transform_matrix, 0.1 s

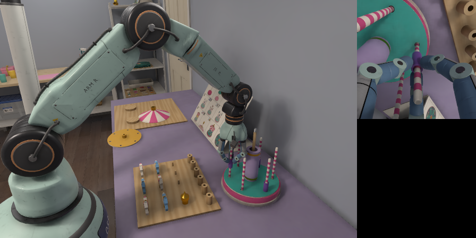R 545 68 125, -1 2 -100, -53 85 2, 12, tips 0 -14 147, 13 7 147, -12 7 147. Base. Camera 186 -549 616, 24 87 -42, 96 -29 -5
matrix: -0.849 -0.529 -0.015 0.545 -0.529 0.848 0.018 0.068 0.003 0.023 -1.000 0.125; gripper: 0.012; thumb: 0.000 -0.014 0.147; index: 0.013 0.007 0.147; middle: -0.012 0.007 0.147
base: 0.000 0.000 0.000

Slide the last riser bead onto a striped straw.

matrix: -0.849 -0.529 -0.013 0.544 -0.529 0.848 0.018 0.068 0.002 0.022 -1.000 0.101; gripper: 0.000; thumb: 0.000 -0.012 0.146; index: 0.010 0.006 0.147; middle: -0.010 0.006 0.146
